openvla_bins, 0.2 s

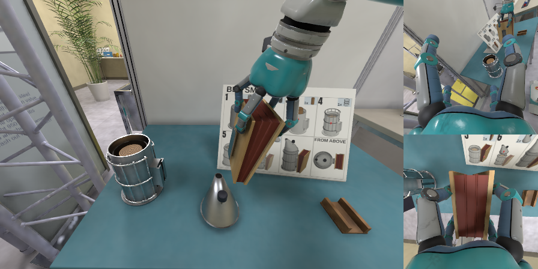R 106 -30 291, -11 65 75, 65 62 -44, 67, tips 0 -42 123, 41 0 123, 0 39 123, -40 0 123. L -452 -95 90, 75 -22 62, 65 16 -74, 126, tips 0 73 123, 73 0 123, 0 -73 123, -73 0 123. Base. Head -6 32. Camera 389, 0 -85 -53

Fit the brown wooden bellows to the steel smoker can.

88 122 133 125 128 129 106 128 128 128 128 128 128 128 128 128 128 128 128 128 128 128 128 128 128 255 128 128 128 128 128 128 128 128 128 128 128 128 128 128 128 128 128
